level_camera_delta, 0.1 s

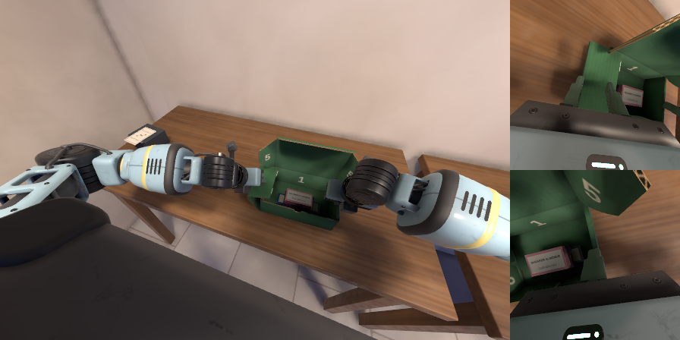R 257 451 279, 15 92 36, 95 -3 -32, 0. L 6 446 359, 43 75 51, 90 -33 -28, 41. Base. Head 20 48. Camera 544, 0 74 67, 100 0 0

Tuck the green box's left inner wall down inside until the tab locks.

R501513500499500500500 L498508501496500485528 B500500500
